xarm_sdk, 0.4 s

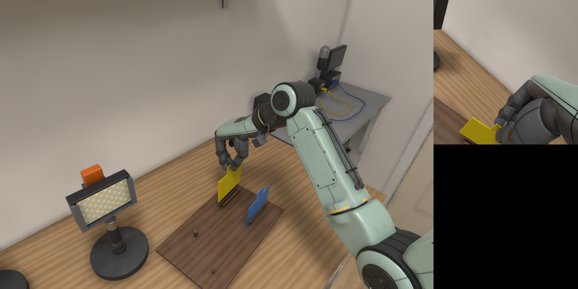R 622 -195 164, 2 -1 -100, 100 -5 2, 0, tips 19 46 148, 31 63 150, 8 63 149, -14 51 68. Base. Camera 336 297 641, 45 -67 -59, -82 -58 3
arm.set_servo_cartesian([621.9, -194.8, 163.9, 179.0, 0.4, 86.8])
arm.set_gripper_position(0)
arm.move_thumb(19.4, 46.0, 148.3)
arm.move_index(30.8, 62.6, 150.0)
arm.move_middle(7.6, 63.2, 149.4)
arm.move_ring(-13.5, 51.2, 67.9)
base.move(0.0, 0.0, 0.0)

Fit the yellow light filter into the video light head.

arm.set_servo_cartesian([616.9, -121.5, 235.8, 176.1, 0.8, 84.8])
arm.set_gripper_position(3)
arm.move_thumb(20.7, 57.0, 144.6)
arm.move_index(28.8, 56.0, 147.1)
arm.move_middle(7.2, 57.8, 146.7)
arm.move_ring(-13.5, 50.7, 68.1)
base.move(-0.1, 0.0, 0.0)
